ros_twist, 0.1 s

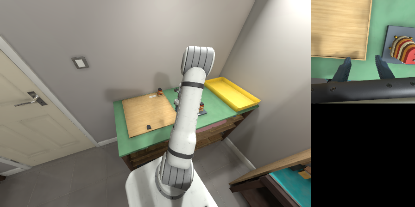R 448 -316 919, 0 -1 -100, 9 -100 1, 52. Base. Head -25 45. Camera -3 116 1578, 64 -30 -71, -42 -91 0

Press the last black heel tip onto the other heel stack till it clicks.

twist: {linear: {x: 0.008, y: 0.174, z: -0.031}, angular: {x: -0.04, y: 0.01, z: -1.27}}
gripper: {position: 0.052}
cmd_vel: {linear: {x: 0.000, y: 0.000}, angular: {z: 0.00}}
head: {pan: 0.00, tilt: 0.00}
